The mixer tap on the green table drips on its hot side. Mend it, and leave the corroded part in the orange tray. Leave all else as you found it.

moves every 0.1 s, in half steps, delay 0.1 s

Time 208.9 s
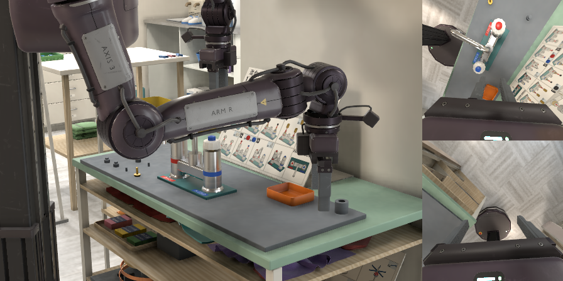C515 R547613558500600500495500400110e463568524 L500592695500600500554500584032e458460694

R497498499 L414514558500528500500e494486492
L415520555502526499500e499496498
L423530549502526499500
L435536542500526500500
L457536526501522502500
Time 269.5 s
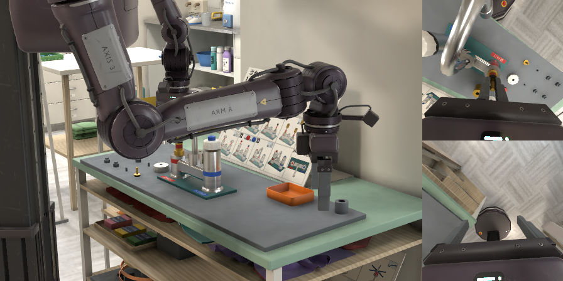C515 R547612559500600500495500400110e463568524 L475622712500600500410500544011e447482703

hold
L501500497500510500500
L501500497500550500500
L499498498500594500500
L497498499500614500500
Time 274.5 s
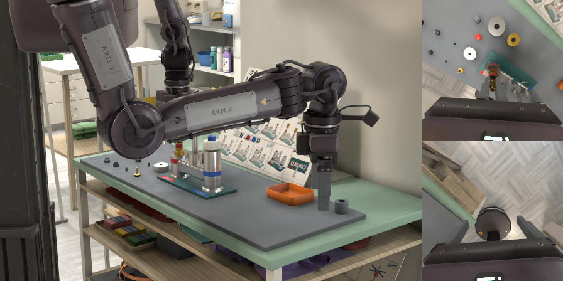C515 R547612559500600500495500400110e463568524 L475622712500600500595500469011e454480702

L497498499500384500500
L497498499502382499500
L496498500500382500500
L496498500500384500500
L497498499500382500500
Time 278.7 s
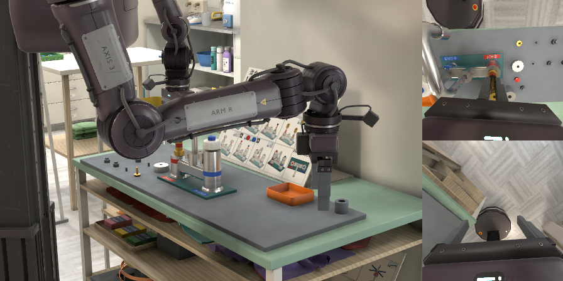C515 R547612559500600500495500400110e463568524 L475622712500600500443500582011e448481703

L497494499500436500500
L497498499500478500500
hold
hold
hold
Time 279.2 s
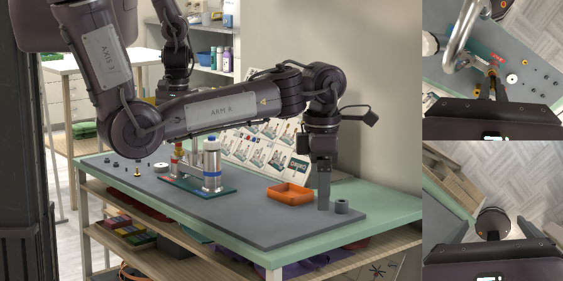C515 R547612559500600500495500400110e463568524 L474621712500600500411500545011e447481703

hold
L498496496
L498496496
hold
L498498496
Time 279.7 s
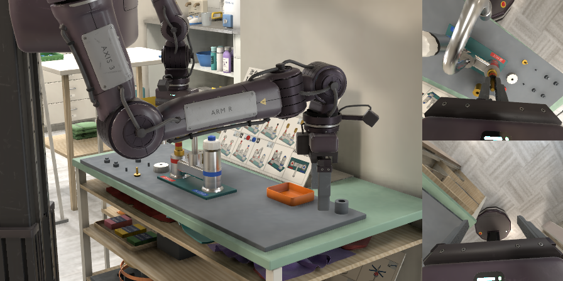C515 R547612559500600500495500400110e463568524 L474621712500600500411500545011e447481702

hold
hold
hold
L499480498500534500500
L504462498500568500500e490474493
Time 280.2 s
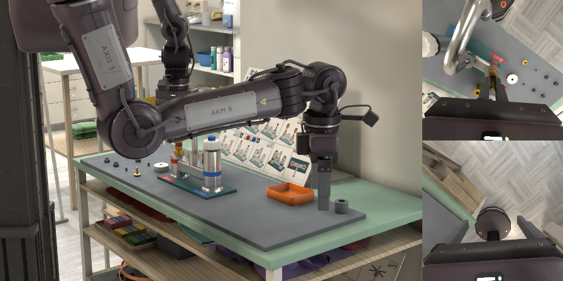C515 R547612559500600500495500400110e463568524 L475621712500600500411500545011e447481702

L522458501500586500500
L548464505500594500500
L568478510500598500500
L578494509500598500500
L579516511500598500500
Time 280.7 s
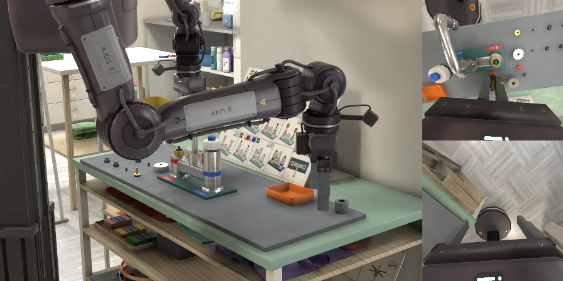C515 R547612558500600500495500400110e463568524 L484612713500600500471500596011e448477702

L572534510500600500500
L555552506502598499500
L542564506502596499500
L527570501502582499500
L517570499502564499500
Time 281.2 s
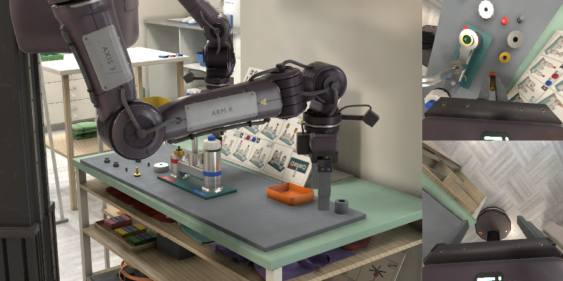C515 R547612559500600500495500400110e463568524 L503624716500600499559501581011e455497704

L508562499502536499500
L504550498
L499536498
L497522499500500500511
L497508499
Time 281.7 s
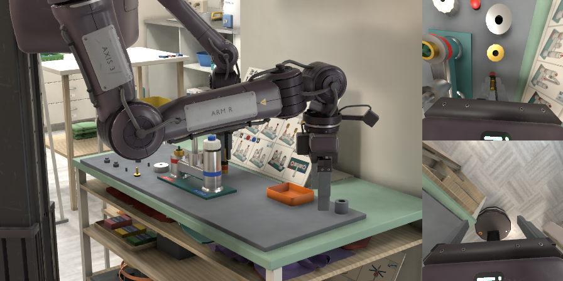C515 R547612559500600500495500400110e463568524 L506640716500600500580500559011e458514701

L497500499
hold
hold
hold
L499486498
L499470498
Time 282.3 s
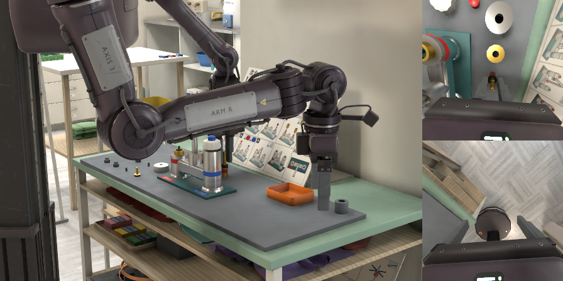C515 R547612559500600500495500400110e463568524 L506642716499600500581501559022e458515701

L497452499
L492438497
L471426493
L448422490500500500496
L422438486
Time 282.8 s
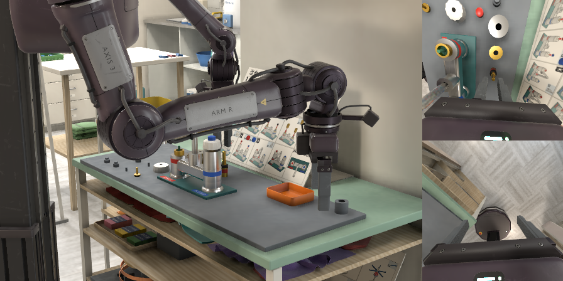C515 R547612559500600500495500400110e463568524 L503628716500600500580500559022e455501704

L405460483e480416494
L403480484e483438492
L413492486499500498500
L432504489
L457508493
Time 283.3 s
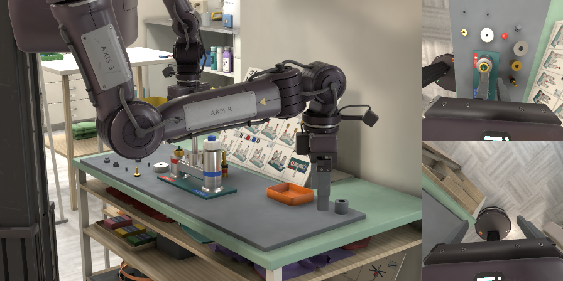C515 R547612558500600500495500400110e463568524 L480618713500600500580500559018e451479702

L481504497
L493500499
hold
hold
L497514497
